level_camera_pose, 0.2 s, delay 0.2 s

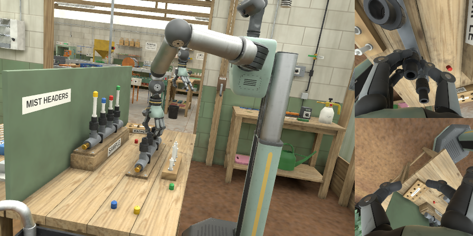R 38 200 1798, -1 100 0, 69 0 -72, 47, tips 0 -33 129, 23 103 129, 0 31 130, -23 103 129. L -78 372 1217, 2 100 0, -86 2 52, 30, tips 0 20 143, 23 -12 144, 0 -28 147, -23 -12 144. Base. Camera 483, 3 22 97, 99 -12 0
R509550700499600500569500428047t500500500i500500500m500500500r500500500 L481593554502600500414502552030t500500500i500500500m500500500r500500500 B500500500

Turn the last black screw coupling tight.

R510550700499600500569500428047 L481593555502600500483501598015t500469484i500510496m500533488r500508498
